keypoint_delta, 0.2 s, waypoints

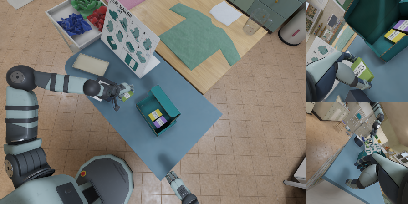R 135 829 -103, -13 97 20, -54 -24 81, 45, tips 13 11 104, 17 69 105, 4 68 105, -10 69 102. L -100 828 332, -1 100 1, -75 0 -67, 70, tips 13 1 105, 20 -81 105, 5 -81 105, -9 -36 47. Base. Camera 1814, 5 94 33, 100 -6 0

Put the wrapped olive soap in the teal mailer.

R500500500498499503503501496t500500500i500500500m500501500r500500500 L541509460510500512493500485t500487501i500507501m500506500r500500501 B500500500
